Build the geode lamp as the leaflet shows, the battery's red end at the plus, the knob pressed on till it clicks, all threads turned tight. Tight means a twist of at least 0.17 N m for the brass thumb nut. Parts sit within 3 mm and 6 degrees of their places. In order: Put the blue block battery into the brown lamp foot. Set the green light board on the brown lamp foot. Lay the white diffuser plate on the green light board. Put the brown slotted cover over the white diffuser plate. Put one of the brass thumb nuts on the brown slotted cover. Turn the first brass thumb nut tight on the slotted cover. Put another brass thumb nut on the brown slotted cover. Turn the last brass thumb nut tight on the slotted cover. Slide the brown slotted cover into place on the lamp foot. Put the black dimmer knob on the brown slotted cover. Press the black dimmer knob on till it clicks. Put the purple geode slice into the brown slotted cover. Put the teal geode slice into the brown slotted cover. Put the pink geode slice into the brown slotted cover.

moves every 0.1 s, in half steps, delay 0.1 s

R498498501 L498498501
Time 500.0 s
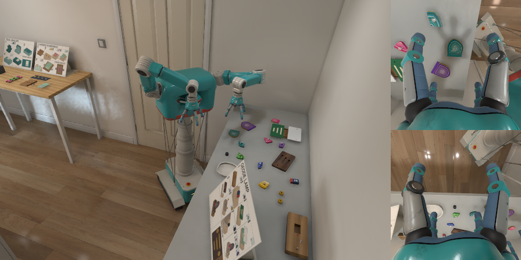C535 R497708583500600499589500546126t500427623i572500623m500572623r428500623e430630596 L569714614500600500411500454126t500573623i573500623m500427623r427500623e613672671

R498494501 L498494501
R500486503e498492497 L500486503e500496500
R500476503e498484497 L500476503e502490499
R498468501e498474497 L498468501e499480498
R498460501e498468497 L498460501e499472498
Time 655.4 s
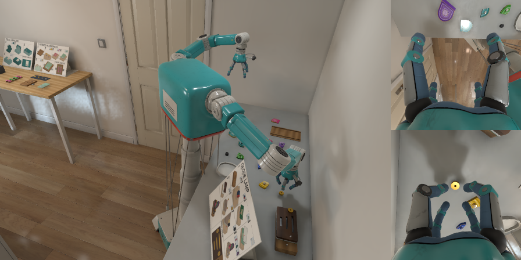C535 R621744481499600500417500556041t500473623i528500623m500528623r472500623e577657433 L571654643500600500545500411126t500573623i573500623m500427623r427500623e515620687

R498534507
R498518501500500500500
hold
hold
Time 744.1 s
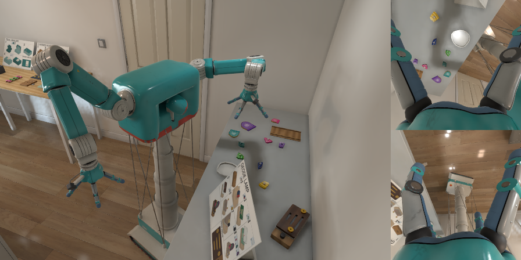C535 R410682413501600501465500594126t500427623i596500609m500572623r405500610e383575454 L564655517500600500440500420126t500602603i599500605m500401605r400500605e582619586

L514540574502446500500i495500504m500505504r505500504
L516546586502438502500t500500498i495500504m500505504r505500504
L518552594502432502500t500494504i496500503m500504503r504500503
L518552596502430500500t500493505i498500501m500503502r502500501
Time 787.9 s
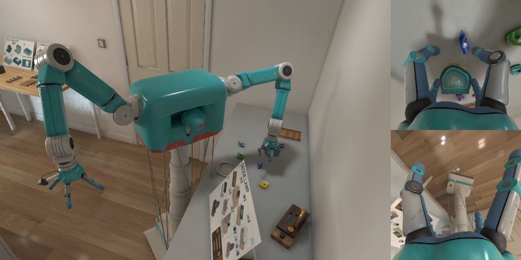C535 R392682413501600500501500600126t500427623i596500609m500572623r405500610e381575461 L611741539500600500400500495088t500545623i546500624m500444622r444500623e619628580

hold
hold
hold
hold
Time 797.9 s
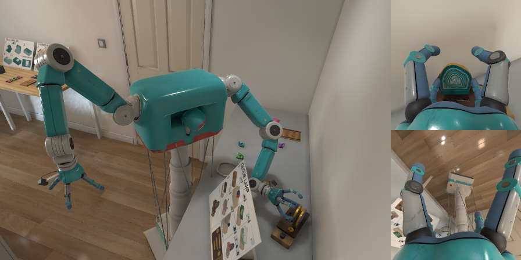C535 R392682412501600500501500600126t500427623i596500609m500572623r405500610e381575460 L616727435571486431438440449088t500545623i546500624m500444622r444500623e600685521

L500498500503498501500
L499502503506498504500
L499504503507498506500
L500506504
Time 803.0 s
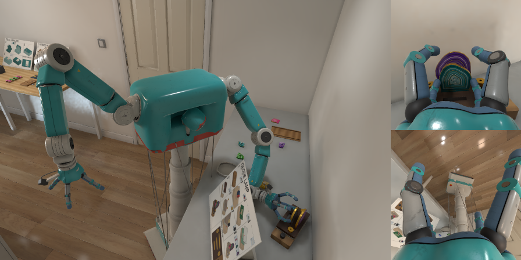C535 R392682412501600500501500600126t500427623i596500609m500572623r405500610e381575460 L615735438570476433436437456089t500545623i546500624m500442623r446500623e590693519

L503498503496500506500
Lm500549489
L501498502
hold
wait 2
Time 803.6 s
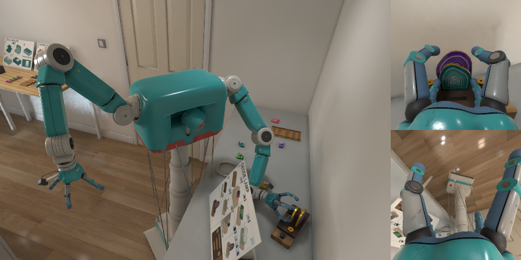C535 R392682412501600500501500600126t500427623i596500609m500572623r405500610e381575460 L615736438571477434439434457089t500545623i546500624m500442623r446500623e590693519

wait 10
L504496499504500505500
L505494496505500509500t500508500i508500500m500543493r540500493
L503496497504500505500t500517500i516500500m500536498r533500498
Lt500519499i518500499m500532501r528500501
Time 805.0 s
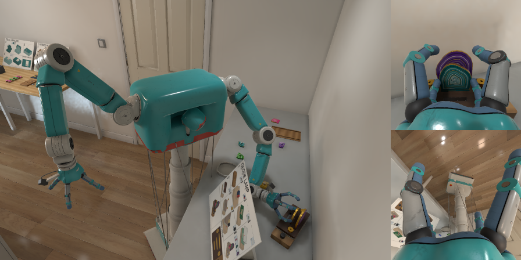C535 R392682412501600500501500600126t500427623i596500609m500572623r405500610e381575460 L616735437572481433441433456094t500550624i550500624m500442623r445500623e592692520

Lt500512499i513500499m500531502r527500502
Lm500529502r526500502
Lm500528501r524500501
Lm500526501r522500501
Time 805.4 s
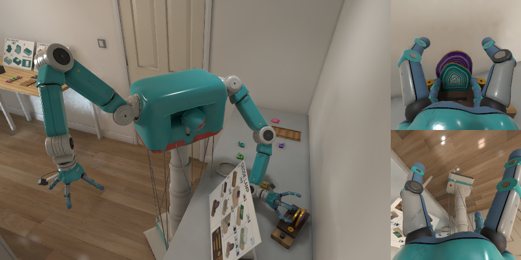C535 R392682413501600500501500600126t500427623i596500609m500572623r405500610e381575460 L616735437572481433441433455109t500565623i565500623m500442625r444500626e593692520

Lm500525501r520500501
Lm500523501r518500501
Lm500521500r517500500
Lm500520500r515500500
Lm500518500r513500500
Lm500517500r511500500
Lm500515500r510500500
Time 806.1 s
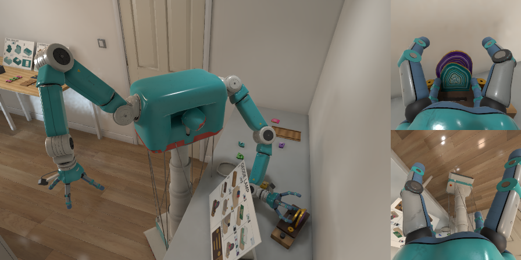C535 R392682413501600500501500600126t500427623i596500609m500572623r405500610e381575460 L616735437572481433441433455109t500565623i565500623m500442626r443500625e593692520

Lm500513500r508500500
Lm500512500r507500500
Lm500510500r505500500
Lm500509500r504500500
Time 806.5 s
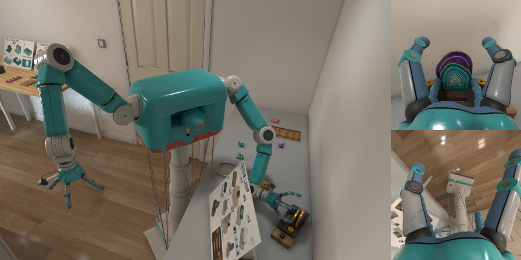C535 R392682413501600500501500600126t500427623i596500609m500572623r405500610e381575460 L616735437572481433441433455109t500565623i565500623m500442625r442500625e592692520

Lm500507501r503500501
Lm500506501r501500500
Lm500504501r500500501
L500498500501500502500m500503501r499500500
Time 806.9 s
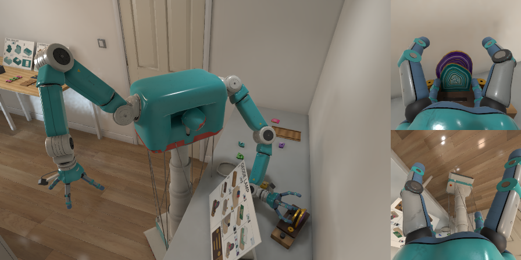C535 R392682413501600500501500600126t500427623i596500609m500572623r405500610e381575460 L616735437572481433441433455110t500565623i565500623m500441624r442500624e592692520

L504496499505500507500m500502501r498500500
L506494493508500510500m500501500r497500499
L504494494507500508500m500499500r497500499
L501496497m500498499r497500499
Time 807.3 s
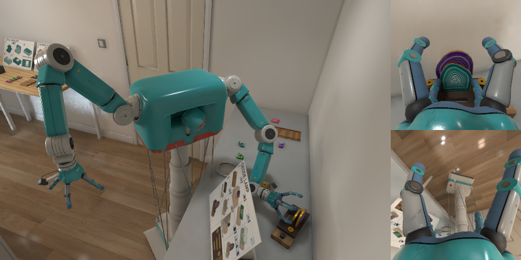C535 R392682413501600500501500600126t500427623i596500609m500572623r405500610e381575460 L617735437573487433444432452111t500565623i565500623m500441625r438500624e595690521

Lm500498499r497500499
Lt500495500i496500500m500498499r502500499
Lt500486500i488500500m500497499r511500499
Li488500500r512500500
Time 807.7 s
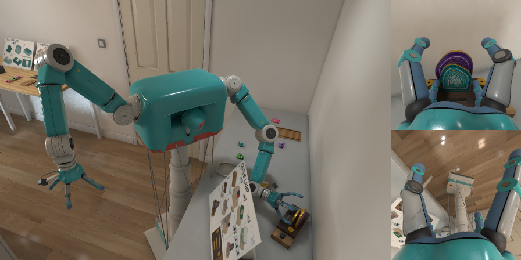C535 R392682412501600500501500600126t500427623i596500609m500572623r405500610e381575460 L617735436573488432445432452110t500562623i563500623m500438624r438500623e595690521

Lt500491500i488500500r512500500
Lt500495500i490500500r498500500
Li495500500
Lt500496500i496500500r496500500
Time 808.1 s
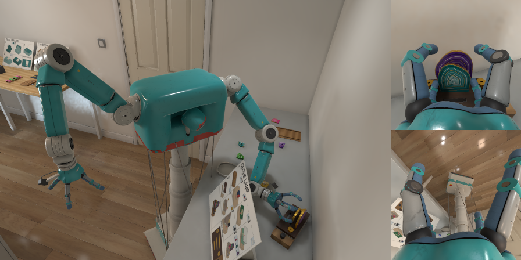C535 R392682412501600500501500600126t500427623i596500609m500572623r405500610e381575460 L617735436573488432445432452101t500550623i549500623m500435623r444500623e595690521

Lt500506501m500504501r505500501
Lt500501501i490500500m500512502r514500501
Lt500495500i484500498m500519502r521500500
Lt500489499i481500497m500523501r523500498
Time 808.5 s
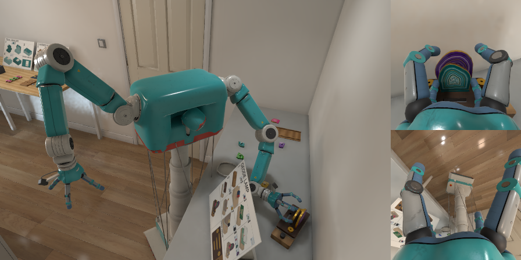C535 R392682412501600500501500600126t500427623i596500609m500572623r405500610e381575460 L617735436573488432445432452100t500551624i542500623m500438623r446500624e595690521

Lt500491499m500523501
Li493500499
Li498500500
L499498503t500504501i518500503m500519500r507500500
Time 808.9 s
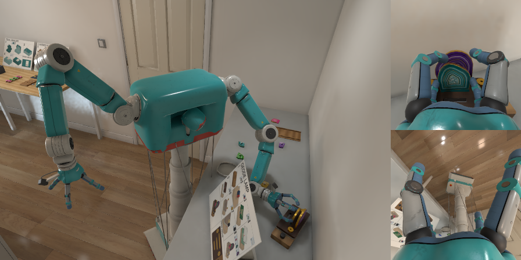C535 R392682412501600500501500600126t500427623i596500609m500572623r405500610e381575460 L617735436573488432445432452090t500541623i527500621m500438623r449500623e595690521

L496500506496500495500t500505500m500522499r508500499
L492500507490500491500t500504500m500525498r510500499
L494500507493500492500m500525498r515500500
L497498503t500506500i509500500m500520499r513500501
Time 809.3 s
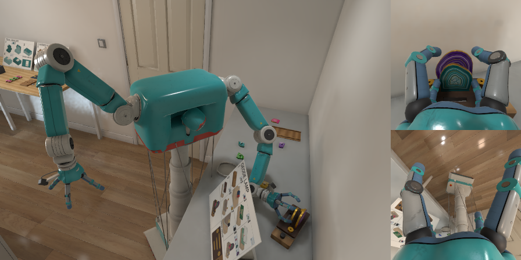C535 R392682412501600500501500600126t500427623i596500609m500572623r405500610e381575460 L616735437572483433442432455088t500545623i544500624m500444622r442500622e593691521

L498498501499500498500t500514500i516500500m500511501r506500502
Lt500518500i520500499m500503502r500500503
Lt500514500m500502503r499500503
Lm500500503r499500503
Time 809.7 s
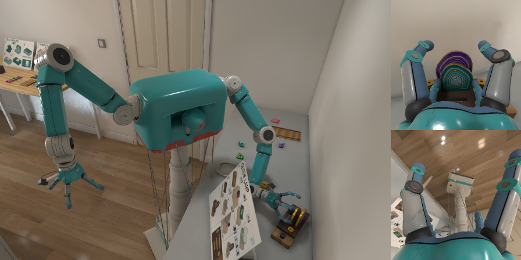C535 R392682413501600500501500600126t500427623i596500609m500572623r405500610e381575460 L616735437572481433441433456104t500561623i561500624m500443623r439500623e593692520

Li503500500m500499502r499500501
Lm500498501r499500500
L500496500m500498500r497500499
Lm500498499r497500498
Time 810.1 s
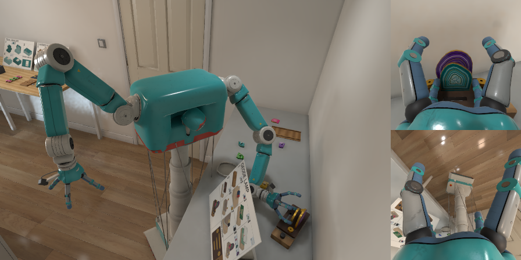C535 R392682412501600500501500600126t500427623i596500609m500572623r405500610e381575460 L616736437572481433441433455112t500566623i566500623m500440625r438500625e592692520

Lm500497499
Lm500497499
Lm500497499
Lm500497499
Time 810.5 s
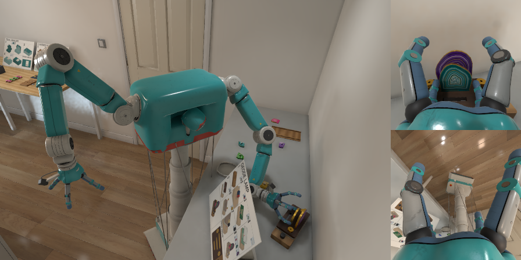C535 R392682412501600500501500600126t500427623i596500609m500572623r405500610e381575460 L616735437572481433441433455116t500566623i566500623m500436624r435500623e593692520

L499498503
L488500513
L474502527t500496500i497500500m500502500r503500500
L462502545500500504500t500495500i495500500m500504500r505500500
L455500560498498511500t500495500r505500500
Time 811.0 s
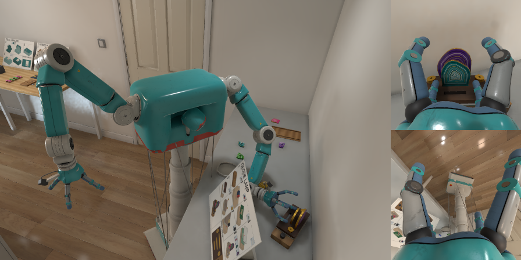C535 R392682412501600500501500600126t500427623i596500609m500572623r405500610e381575460 L612736441572482433441432455114t500563623i564500623m500436624r437500623e593692522

L472494571497496527500i495500500m500504500r505500500
L496484574495492543500t500498500i495500500m500504500r504500500e550476562
L517478571493490550500m500504500
L524478563492488550500t500498500
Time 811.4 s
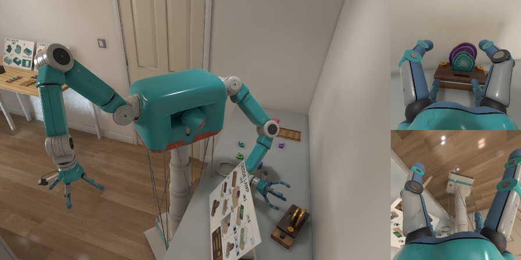C535 R392682413501600500501500600126t500427623i596500609m500572623r405500610e381575460 L608735456577499436462419455105t500559623i558500623m500441624r442500623e600691534

L529478558490484551500t500499500i497500500m500502500r504500500
L530478555489482549500t500495501i490500501m500509501r511500501
L532480554486478548500t500499500i498500500m500501500r502500500
L534480555486476548500i503500500r497500500
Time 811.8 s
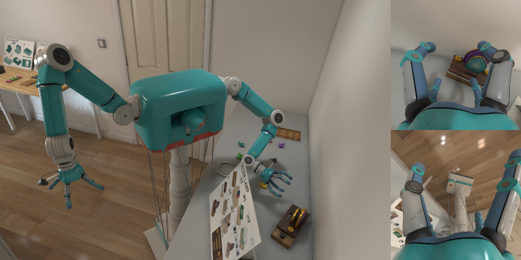C535 R392682412501600500501500600126t500427623i596500609m500572623r405500610e381575460 L615731469580524445500408460096t500556624i552500624m500446624r448500624e609683548

L535482557484474549500
L536482559484470547500
L534484562483466545500
L533486562482464543500
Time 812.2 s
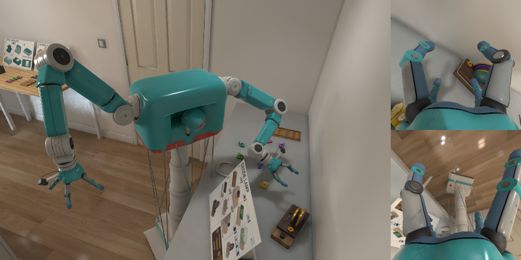C535 R392682413501600500501500600126t500427623i596500609m500572623r405500610e381575460 L623728482577548457541412475099t500557623i557500624m500444624r444500623e615674561

L534488566480462542500
L532490567479460540500e511440551
L531492569481458539500
L532492571481454539500
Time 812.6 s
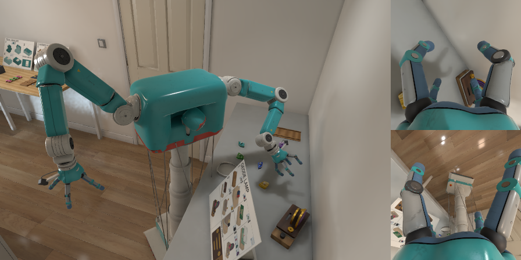C535 R392682413501600500501500600126t500427623i596500609m500572623r405500610e381575460 L630727497569566470570429505099t500557623i557500624m500444624r444500623e617662573

L531494574480452538500
L529496575479452536500
L528500577481448533500
L527502582482446532500
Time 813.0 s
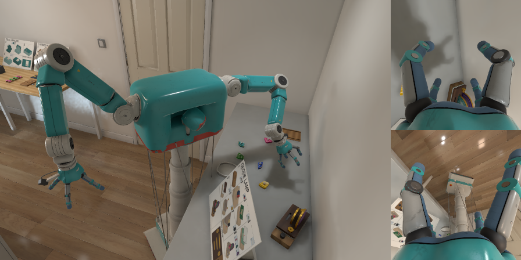C535 R392682413501600500501500600126t500427623i596500609m500572623r405500610e381575460 L636727514557580482579454541099t500557623i557500624m500444624r444500623e617647583

L526502584484444532500
L524502585484444532500
L522506584485442529500
L520508586489440526500
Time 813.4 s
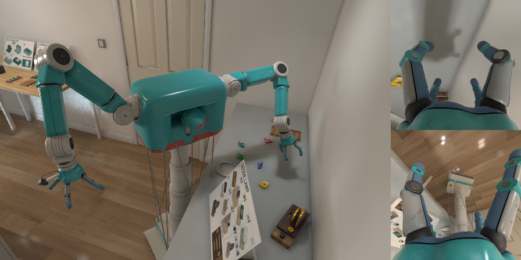C535 R392682413501600500501500600126t500427623i596500609m500572623r405500610e381575460 L641728532541591492561479576099t500557623i557500624m500444624r444500623e615631589

L519508589490440525500
L518508592490438525500
L516508592490436525500
L513510596492436524500
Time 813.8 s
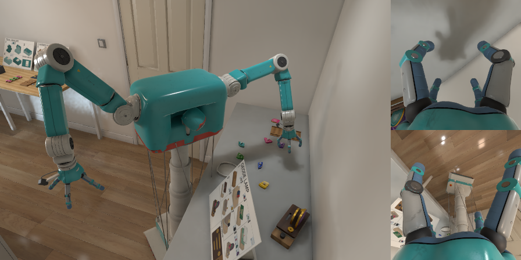C535 R392682413501600500501500600126t500427623i596500609m500572623r405500610e381575460 L645731552524597500522495597099t500557623i557500624m500444624r444500623e613620589

L511510594493434522500
L510508593495436519500
L507514596495434519500
L507520596495434521500
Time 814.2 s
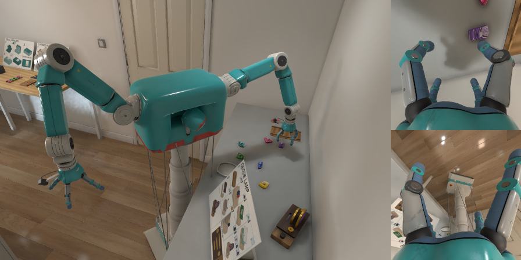C535 R392682413501600500501500600126t500427623i596500609m500572623r405500610e381575460 L647733573508600503473500596099t500557623i557500624m500444624r444500623e612616589

L504532584496442519500
L502544568497454514500
L501546540499472509500
L498538518500488504500
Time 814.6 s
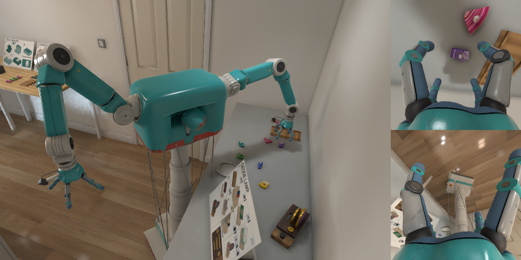C535 R392682413501600500501500600126t500427623i596500609m500572623r405500610e381575460 L648742590495600500439496579099t500557623i557500624m500444624r444500623e612625593

L500522504500496500500
L500506500
hold
hold
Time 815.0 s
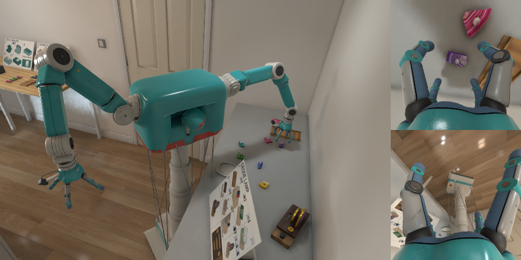C535 R392682413501600500501500600126t500427623i596500609m500572623r405500610e381575460 L648746591494600500436496577099t500557623i557500624m500444624r444500623e612632595

hold
B499500498
B494500491
B485500479
L499498503 B477500466
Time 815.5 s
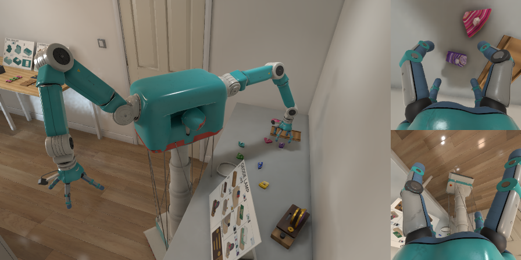C535 R391682414501600501501499600126t500427623i596500609m500572623r405500610e380575462 L648746590494600501437496577099t500557623i557500624m500444624r444500623e612631595

R494496511 B469500455
L499498503 B462500443
R497498504 L499498498 B456499432
B451500421
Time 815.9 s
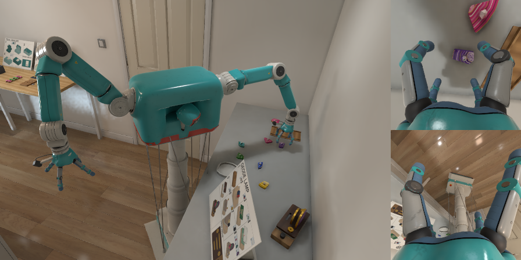C535 R374682437501600500512500599126t500427623i596500609m500572623r405500610e369575485 L649746585494600501445496584099t500557623i557500624m500444624r444500623e614632593

L501498502 B447501413
B445501406
R500496503 B445500402
L499498496 B445501399
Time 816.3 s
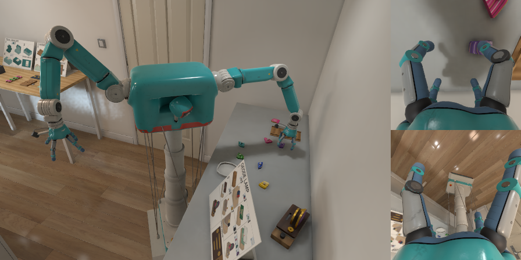C535 R352682479501600500530500595126t500427623i596500609m500572623r405500610e356575528 L649746573494600502462496592099t500557623i557500624m500444624r444500623e616632588

B446503400
B450502408
B454501416
B460501424
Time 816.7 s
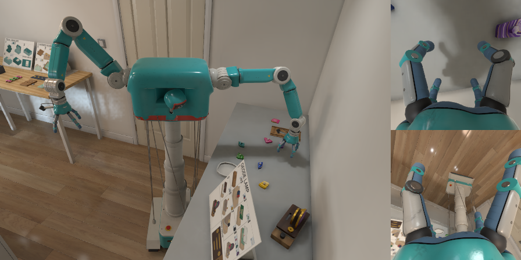C535 R335682529501600500550500586126t500427623i596500609m500572623r405500610e350575576 L646746556495600503483496598099t500557623i557500624m500444624r444500623e617632577

L497494498 B467502436
R502498497 L502498501 B475503452
R505496496 B484503467
R501498494 L502500501 B492503484
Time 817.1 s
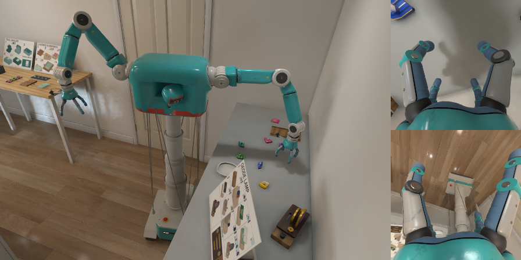C535 R329682564501600499563500578126t500427623i596500609m500572623r405500610e351575608 L640746543496600504498496600099t500557623i557500624m500444624r444500623e614632568

R497500489 B492503498
L499496497 B483504507
L503498504 B473503515
B464503526
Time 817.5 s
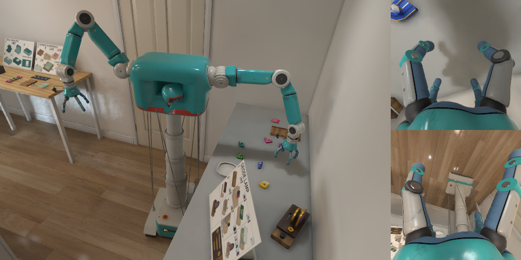C535 R328682571501600500565499576126t500427623i596500609m500572623r405500610e352575616 L639746542496600505501495600099t500557623i557500624m500444624r444500623e614631570

B454502533
R499498502 L499496502 B446501540
L501498503 B440501545
R502498501 B437501547
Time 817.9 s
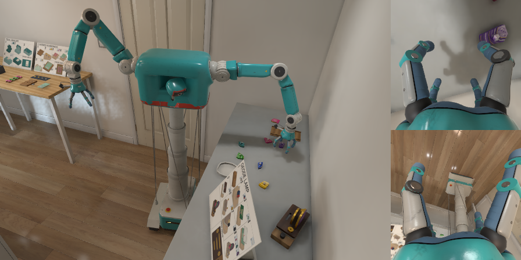C535 R333682584501600500561500579126t500427623i596500609m500572623r405500610e353575629 L645746572496600504496496600099t500557623i557500624m500444624r444500623e618631597

B434500551
B434499554
B437499554
L500498500 B442499550
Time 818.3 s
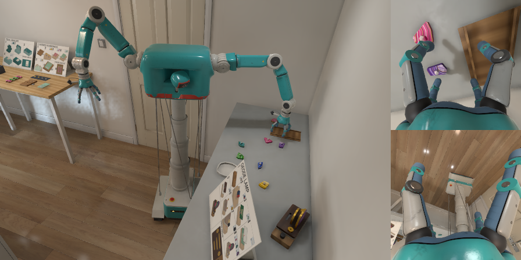C535 R338682600501600500554500584126t500427623i596500609m500572623r405500610e354575647 L650746616495600503487496599099t500557623i557500624m500444624r444500623e621631638

B447498545
B455497540
B464497533
R499498499 L498498496 B475497524
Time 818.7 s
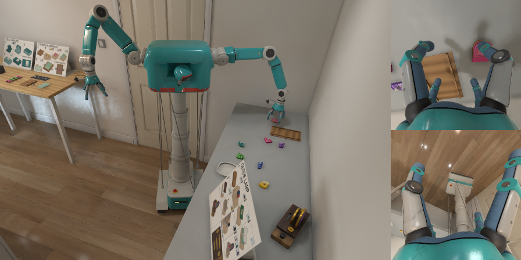C535 R344682611501600500545500589126t500427623i596500609m500572623r405500610e355575658 L652746657495600503477496597099t500557623i557500624m500444624r444500623e621631676

B486496515
R500500494 L501498490
hold
hold
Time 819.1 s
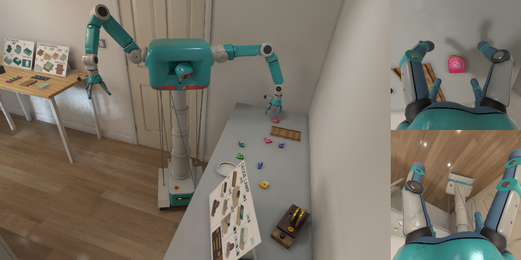C535 R346682613501600500541500591126t500427623i596500609m500572623r405500610e356575660 L653746672495600502473496596099t500557623i557500624m500444624r444500623e621631689

hold
hold
L500510503500498500500 B500500500
L500524500
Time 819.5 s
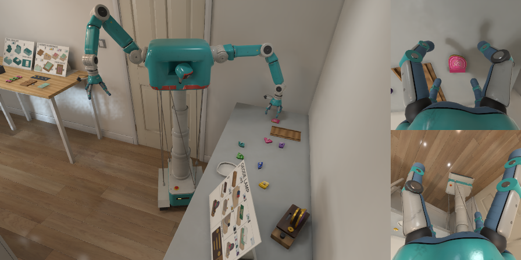C535 R346682612501600500541500591126t500427623i596500609m500572623r405500610e356575660 L653746672495600503473496596099t500557623i557500624m500444624r444500623e621631690

L501536501500498500500
L501544504500498500500
L500544503500498500500
L500538500
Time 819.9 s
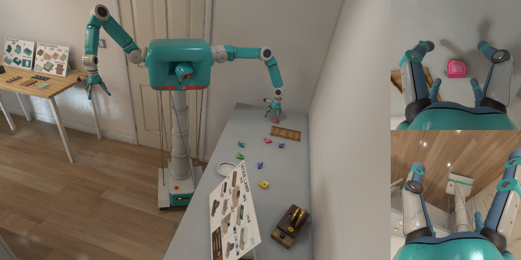C535 R346682612501600500541500591126t500427623i596500609m500572623r405500610e356575660 L653754672494600503471496596099t500557623i557500624m500444624r444500623e621639690

L500526500
L500516500
L500508500
hold
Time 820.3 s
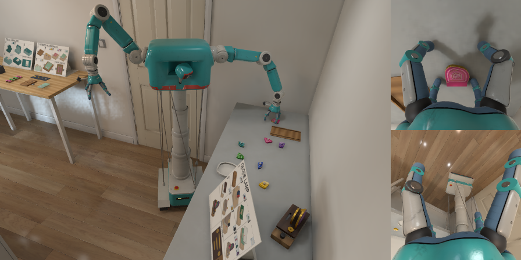C535 R346682612501600500541500591126t500427623i596500609m500572623r405500610e356575660 L653761672494600503471496595099t500557623i557500624m500444624r444500623e621647691

Lm500499500
hold
hold
Lt500491500i493500500m500507500r508500500
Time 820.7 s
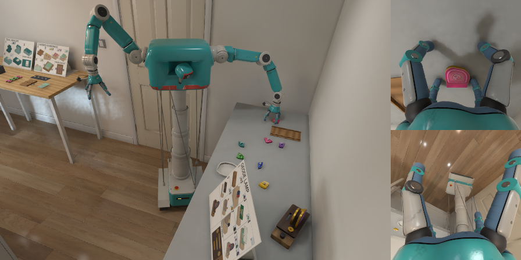C535 R346682612501600500541500591126t500427623i596500609m500572623r405500610e356575660 L653761672495600502471496596099t500557623i557500624m500444623r444500623e620647691

Lt500488500i489500500m500511500r512500500
Li489500500m500511500r511500500
Lt500494500i489500500m500512500r512500500
Lt500496500i488500500m500512500r512500500
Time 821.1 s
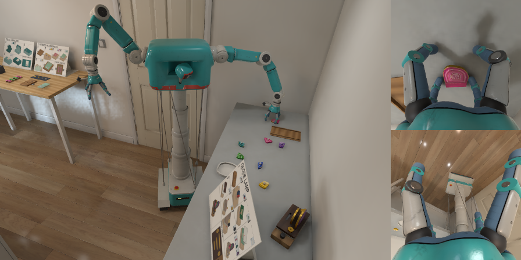C535 R346682612501600500541500591126t500427623i596500609m500572623r405500610e356575660 L653761672495600502471496596081t500546623i548500623m500452623r453500623e620647691

Lt500496500i488500500m500499500r499500500
Lt500493500i495500500
Lt500490500i495500500
Lt500498499i496500498m500507499r507500499
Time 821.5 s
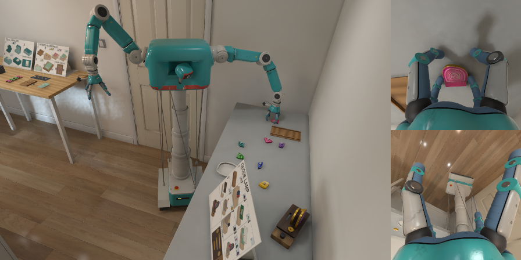C535 R346682612501600500541500591126t500427623i596500609m500572623r405500610e356575660 L653761672495600502471496595074t500541623i536500624m500453623r455500624e620647691

Lt500498498i490500497m500513498r514500498
Lt500495498i486500496m500518498r519500497
Li489500497m500517498
Li494500498
